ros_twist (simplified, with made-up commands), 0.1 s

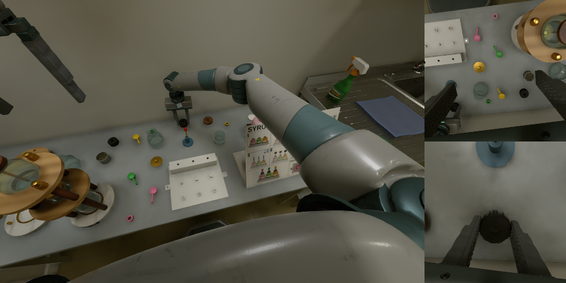R 732 -8 839, 0 0 -100, 13 99 0, 47. L 455 261 1280, 0 0 -100, 0 100 0, 128. Base. Head -15 55. Camera 127 -16 1487, 55 -15 -82, -26 -97 0

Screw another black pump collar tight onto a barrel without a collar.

right_twist: {linear: {x: -0.055, y: -0.199, z: 0.105}, angular: {x: -0.01, y: -0.03, z: 0.11}}
right_gripper: {position: 0.041}
left_twist: {linear: {x: 0.000, y: 0.000, z: 0.000}, angular: {x: 0.00, y: 0.00, z: 0.00}}
left_gripper: {position: 0.128}
cmd_vel: {linear: {x: 0.000, y: 0.000}, angular: {z: 0.00}}
head: {pan: 0.00, tilt: 0.00}
